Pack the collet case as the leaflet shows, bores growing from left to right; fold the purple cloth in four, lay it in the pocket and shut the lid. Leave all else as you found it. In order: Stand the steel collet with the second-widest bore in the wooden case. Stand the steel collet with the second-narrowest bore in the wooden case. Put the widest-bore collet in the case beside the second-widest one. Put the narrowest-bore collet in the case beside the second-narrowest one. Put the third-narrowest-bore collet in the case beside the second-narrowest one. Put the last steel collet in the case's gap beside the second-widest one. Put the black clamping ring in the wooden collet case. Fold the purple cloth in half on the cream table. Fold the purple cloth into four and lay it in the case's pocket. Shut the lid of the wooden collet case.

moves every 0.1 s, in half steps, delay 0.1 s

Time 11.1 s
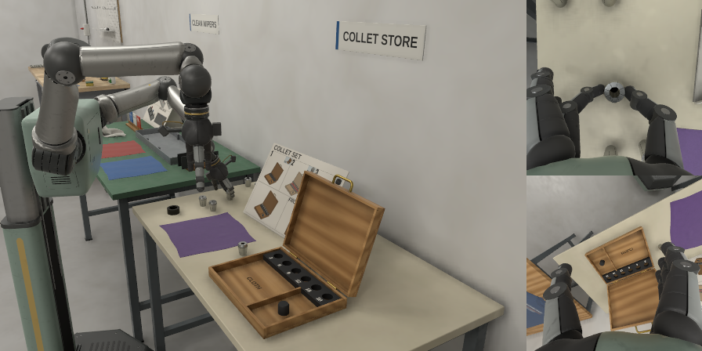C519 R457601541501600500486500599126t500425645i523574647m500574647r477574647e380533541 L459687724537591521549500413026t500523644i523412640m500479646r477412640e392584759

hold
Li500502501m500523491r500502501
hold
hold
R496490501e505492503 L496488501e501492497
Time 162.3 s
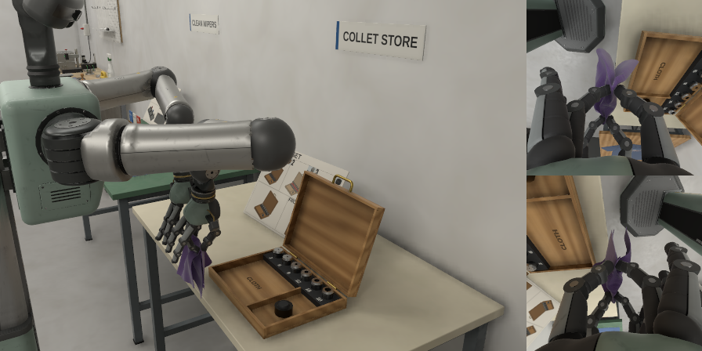C519 R457648534491599514413499451000t500491645i523578645m500509647r477578645e498559462 L446648554508599485587501549001t500508645i523414642m500490647r477417643e415558630

hold
hold
hold
hold
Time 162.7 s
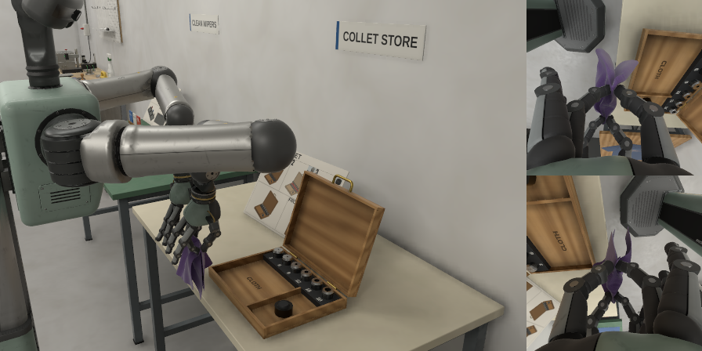C519 R457648533491598515413499451000t500491645i523578645m500509647r477578645e498559461 L446648552508599485587500549001t500508645i523414642m500490647r477417643e416558629

hold
hold
hold
hold
hold
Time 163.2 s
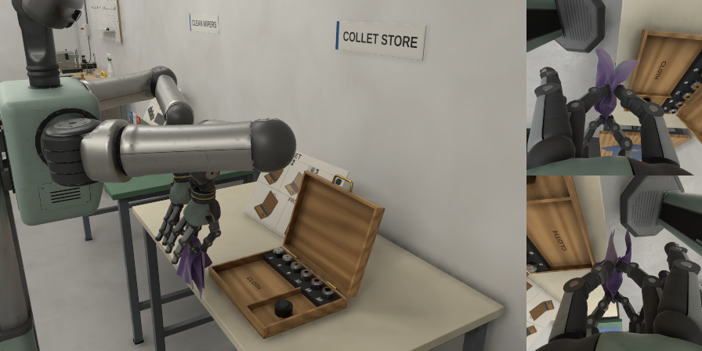C519 R457648533491599515413499451000t500491645i523578645m500509647r477578645e498559461 L446648553508599485587500549001t500508645i523414642m500490647r477417643e416558629

R499516498 L499516498
R501536497 L501536497
R506554498500502500500 L508556498
R516566503 L515568502498502501500
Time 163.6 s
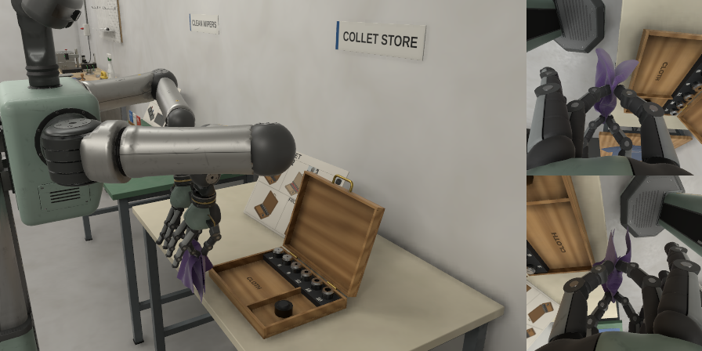C519 R457652533491599514413499451000t500491645i523578645m500509647r477578645e498562461 L446652552508599485587500549001t500508645i523414642m500490647r477417643e416560629

R529564512499500504500 L529564512497502503500
R540556521498500507500 L541556523495500506500
R549544529496500508500 L547544529494500508500m500510496r500501500
R554536531496500508500e500512525 L552536532494500508500m500509496
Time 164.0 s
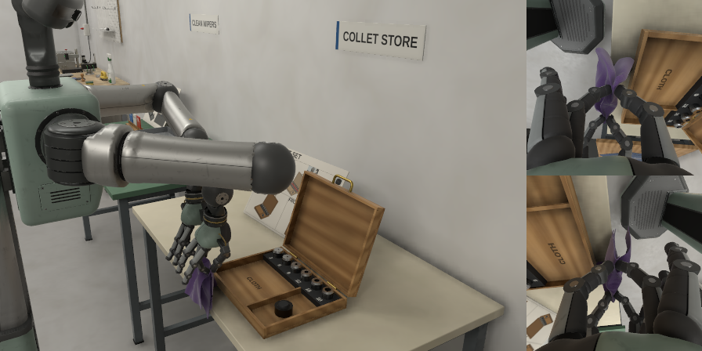C519 R464665535488598513413496451000t500491645i523578645m500509647r477578645e498571461 L453666554505598483587504548001t500508645i523414642m500490647r477417643e417570628

R556526533495500506500e500502534 L554526533496500508500
R558520532497500505500 L556520533497500505500r500499500
R559516534497500505500 L556518533497500505500
R558518532497500505500 L556518533497498505500
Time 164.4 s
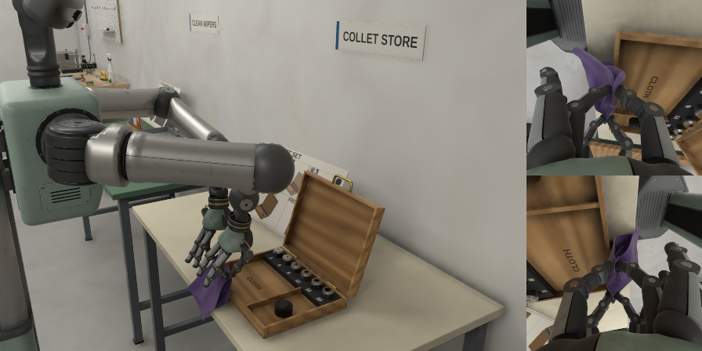C519 R476672542482598510413489452000t500491645i523578645m500509647r477578645e498573468 L466672561499598479587511548001t500508645i523414642m500490647r477418643e419573625

R556518531 L554518531e521504473
R553518529 L551518530e522502470
R549518529 L549518529
R547518529 L546518527
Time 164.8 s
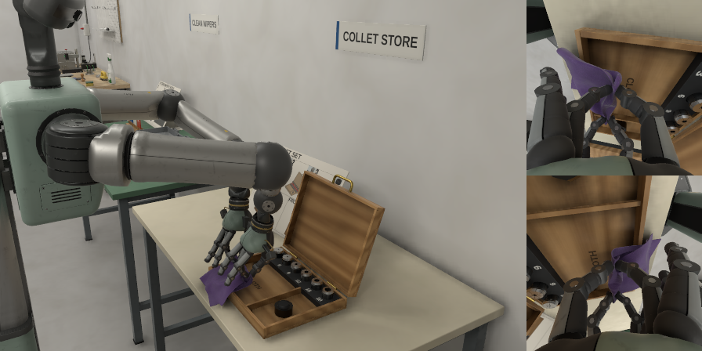C519 R489677549479597508414485452000t500491645i523578645m500509647r477578645e497574476 L478677568496597478586514548001t500508645i523414642m500490647r477417643e423574620

R544516526 L542518527
R543516522 L539518525
R540520521501500497500 L538520522
R538520522 L536520520
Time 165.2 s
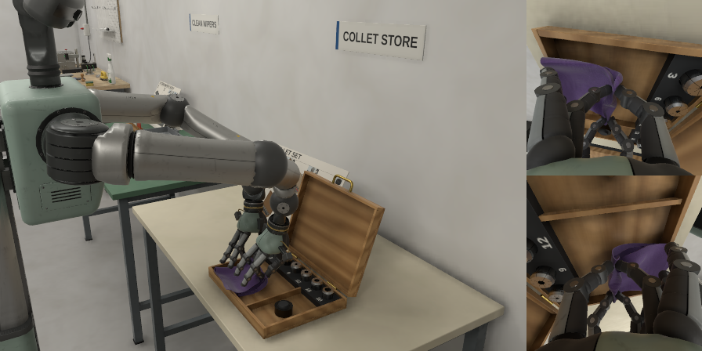C519 R499681555479597508414485452000t500491645i523578645m500509647r477578645e495576485 L488681574496597477586514548001t500508645i523414642m500490647r477417643e427576613

R533516519 L531516520
R528512516 L526512517m500509497
R516506510t500507496i500506497m500488494r500506497 L514506510t500498498m500505498r500495497
R506500505t500497499i500517490m500501498r500514492 L504502505t500506499i500491493m500497499r500488492
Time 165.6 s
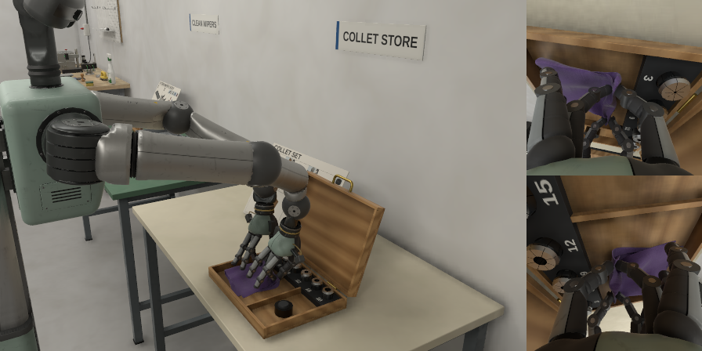C519 R507685559479597509414486452000t500491645i523578645m500509647r477578645e492579493 L496685578497597477586514548001t500508645i523414642m500490647r477417643e431580604

R503498501t500490500i500518489m500509500r500519489 L503498501t500511500i500484487m500492500r500483489
R505496503t500489500i500513491m500511500r500515490 L503498501t500512500m500491501
R505494503i500511491r500511492 L503494503t500508500i500488490m500493501r500490492
R505490503m500504500r500507494 L506490506t500507501m500497500r500495496
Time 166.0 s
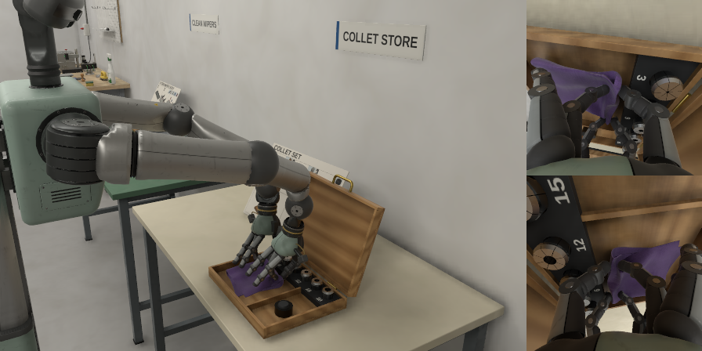C519 R508685560479597509414486452013t500484645i523595635m500515646r477596635e491579496 L498686579497597477586514548013t500515644i523405636m500484646r477402633e432581601

R503482503 L506482506t500508502i500493494
R503476503499500498500 L504476505t500509502i500496496
R503482501 L501482504i500496496
Lt500501500i500499499
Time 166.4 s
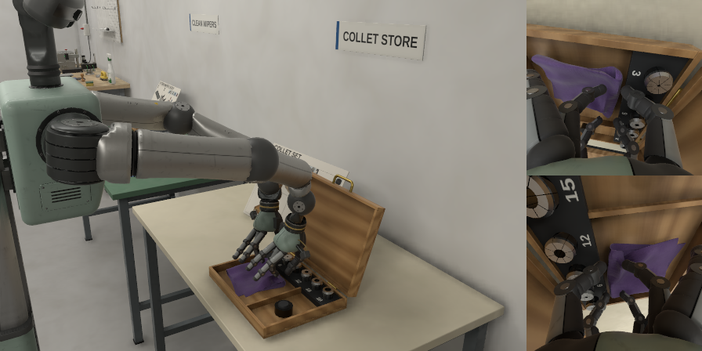C519 R510682561480598509413486452022t500479645i523602629m500519646r477602629e491577496 L500683580497597478586514549022t500521645i523399630m500481646r477397629e433579601

Lt500498500
R496498499
hold
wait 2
R495498497
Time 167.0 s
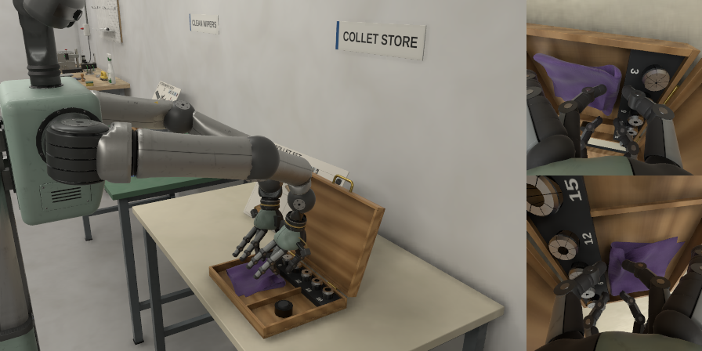C519 R510681561480598509413486452022t500479645i523602629m500519646r477602629e491577496 L500682580497597478586514549022t500521645i523398629m500481646r477397629e433578601

hold
hold
hold
R497482499501500496500 L496478499
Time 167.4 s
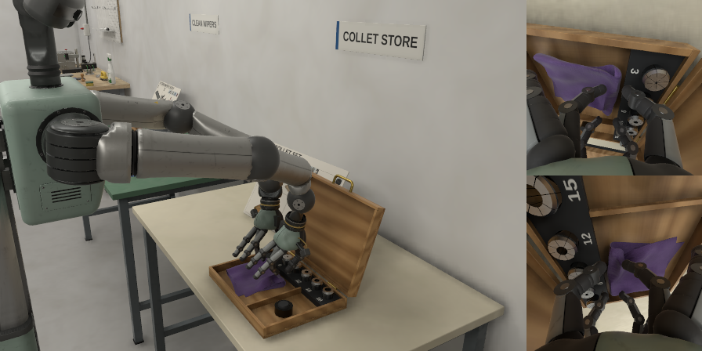C519 R510681561480598509413486452022t500479645i523602629m500519646r477602629e491577496 L500682580497597478586514549022t500521645i523398629m500481646r477397629e433578601

R497460497501500491500 L492460502502502499500
R496436495503502484500 L485450519506508498500
R494416495504502480500 L473452542510514499500
R497404497504502478500e511440463 L463468564514522498500
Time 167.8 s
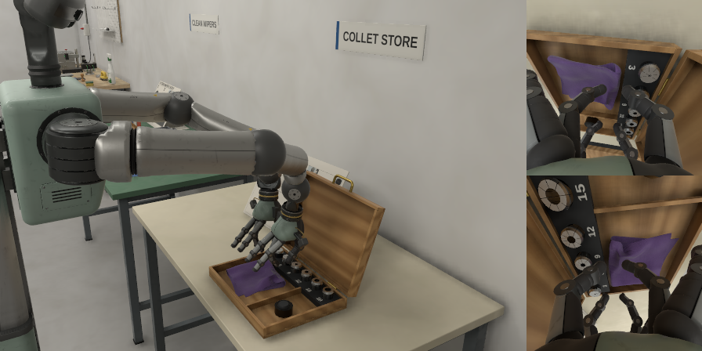C519 R510671560489599511412495452022t500479645i523602629m500519646r477602629e494572490 L498674584497598481588512545022t500521645i523398629m500481646r477397629e432573605

R497400497505502475500e510434463 L456486581518528497500
R497398497505500475500 L452494588520530496500
R497400497503500476500 L452494588520530496500
R499398498505502475500 L452494588520532496500e470468539
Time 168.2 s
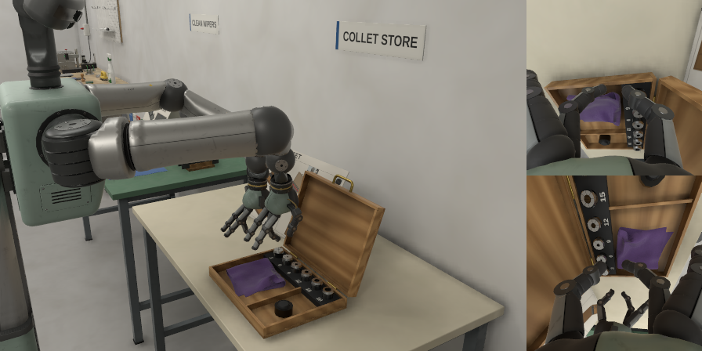C519 R511649560508599514413514453022t500479645i523602629m500519646r477602629e497558480 L489671602497600495596504527022t500521645i523398629m500481646r477397629e426565617

R499398496505502475500 L452494586520532498500e471468536
R498400494505502475500e488432489 L452492586520530498500
R503402497505502475500e482422495 L452494586522530495500e457490545
R521408508502500480500e481436506 L452494588522530495500e452498548
